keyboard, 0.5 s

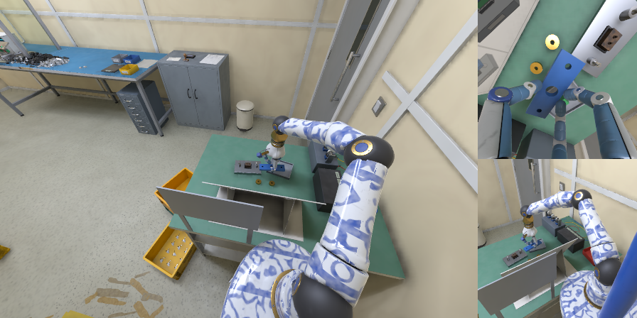R 170 664 547, 0 100 1, 5 -1 100, 32, tips 0 -36 146, 11 14 143, -12 14 142. Base. Head 11 49. Camera 766, 0 75 66, 100 0 0

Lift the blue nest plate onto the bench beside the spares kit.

> d87 f22 s47 x15 index 1 -1 0 middle -1 -1 1
